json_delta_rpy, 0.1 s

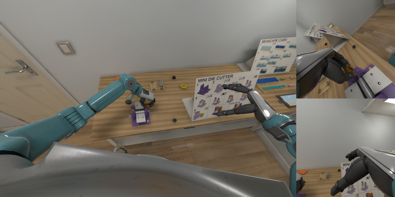R 368 -245 1210, 41 65 -64, 91 -22 35, 96, tips 15 -12 123, 21 106 124, 4 106 125. L 436 69 986, -3 7 -100, -28 96 8, 18, tips 17 -29 124, 24 -62 126, 7 -62 125. Base. Camera 92 11 1552, 57 9 -82, 15 -99 0

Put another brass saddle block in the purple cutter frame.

{"left": {"position": {"x": -0.1, "y": 0.6, "z": -1.3}, "rotation": {"roll": -1.5, "pitch": -0.4, "yaw": 0.1}, "grip": 0.03}}
